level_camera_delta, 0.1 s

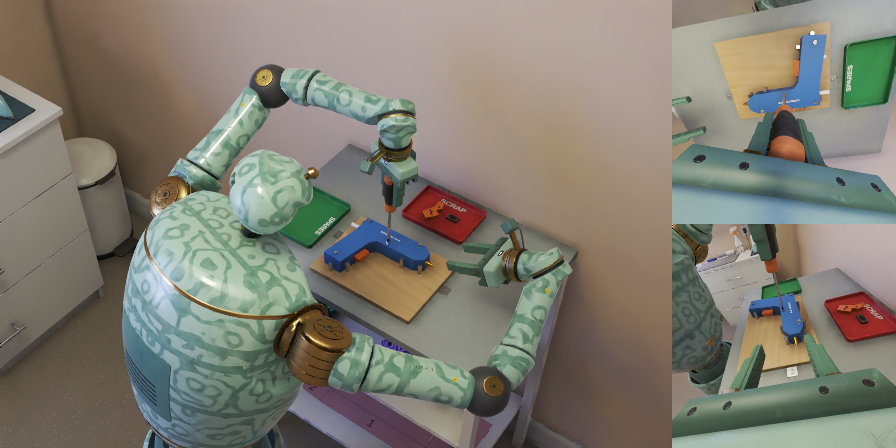R 260 1391 1311, -73 41 55, 60 1 80, 56. L 117 1318 1424, 0 100 0, -52 0 85, 30. Base. Camera 1514, 0 70 71, 100 0 0

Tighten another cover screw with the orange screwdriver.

R500500500 L501505500500499500470 B500500500
